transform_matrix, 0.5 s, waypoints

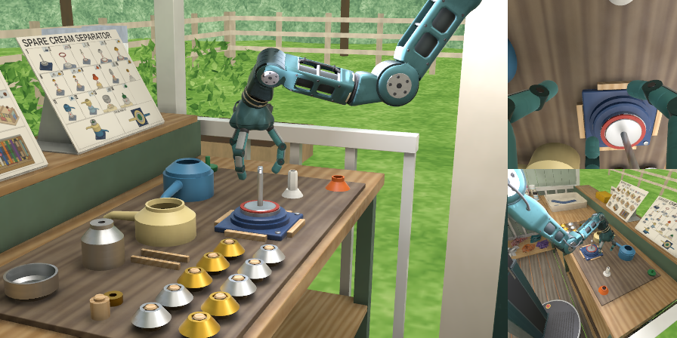R 433 325 113, -1 0 -100, -99 14 1, 88, tips 0 -52 153, 45 26 152, -45 26 152. Base. Camera -604 1316 491, 70 -67 -26, -69 -72 0
matrix: -0.136 -0.991 -0.014 0.433 -0.991 0.136 0.003 0.325 -0.001 0.015 -1.000 0.113; gripper: 0.088; thumb: 0.000 -0.052 0.153; index: 0.045 0.026 0.152; middle: -0.045 0.026 0.152
base: 0.000 0.000 0.000

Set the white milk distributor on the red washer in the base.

matrix: -0.412 -0.911 -0.002 0.458 -0.911 0.412 -0.001 0.216 0.002 0.002 -1.000 0.110; index: 0.045 0.026 0.153; middle: -0.046 0.026 0.152
